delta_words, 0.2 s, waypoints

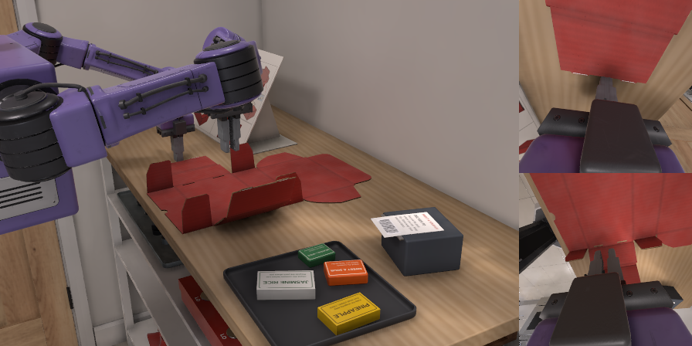R -80 438 1206, -1 100 0, 88 1 47, 12. L -247 583 1525, 0 100 0, -89 0 -46, 0. Base. Camera 596, -1 39 92, 100 3 0

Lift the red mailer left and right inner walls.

R left 24 down 30 away 46 tipaway 4 tipleft 2 open 29 L down 1 away 1 tipaway 0 open 1 B500500500
